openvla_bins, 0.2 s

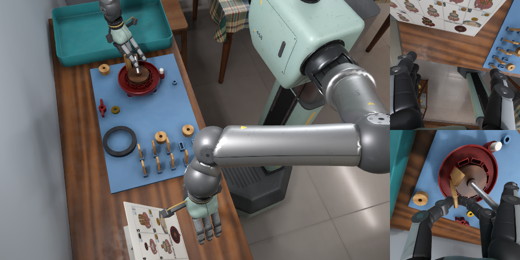R -291 -318 1347, 7 57 82, 78 48 -40, 3, tips 0 -11 144, 23 89 140, 0 10 146, -23 89 140. L 7 211 844, -4 49 87, -40 -80 44, 126, tips 0 76 145, 23 -74 147, 0 -74 147, -23 -74 147. Base. Camera 1183, 4 -49 -87

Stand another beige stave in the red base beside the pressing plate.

128 132 134 128 128 128 0 128 128 128 128 128 128 128 128 128 128 128 128 128 128 128 128 128 128 255 128 128 128 128 128 128 128 128 128 128 128 128 128 128 128
